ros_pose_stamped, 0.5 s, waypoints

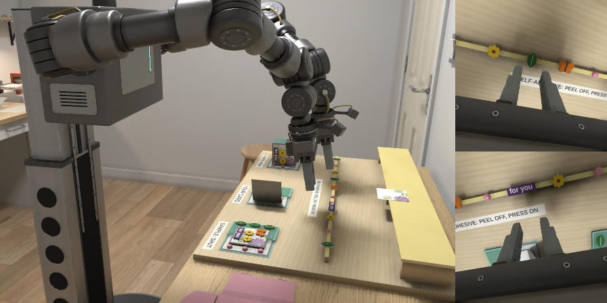R 600 -74 92, 18 -1 -98, -4 -100 0, 27. L 650 126 78, 21 -6 -98, -4 -100 6, 28. Base. Camera 603 -1050 474, -20 93 -30, 98 21 0
right_pose: {position: {x: 0.6003, y: -0.0738, z: 0.0919}, orientation: {x: 0.996, y: -0.022, z: 0.090, w: 0.001}}
right_gripper: {position: 0.0274}
left_pose: {position: {x: 0.6503, y: 0.1259, z: 0.0785}, orientation: {x: 0.994, y: -0.018, z: 0.104, w: 0.030}}
left_gripper: {position: 0.0276}
base: {forward: 0.0000, left: 0.0000, turn_left: 0.000}

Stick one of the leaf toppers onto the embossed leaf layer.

right_pose: {position: {x: 0.6378, y: -0.2580, z: 0.0740}, orientation: {x: 0.994, y: -0.030, z: 0.103, w: 0.003}}
right_gripper: {position: 0.0280}
left_pose: {position: {x: 0.6607, y: 0.1240, z: 0.0739}, orientation: {x: 0.994, y: -0.030, z: 0.106, w: 0.004}}
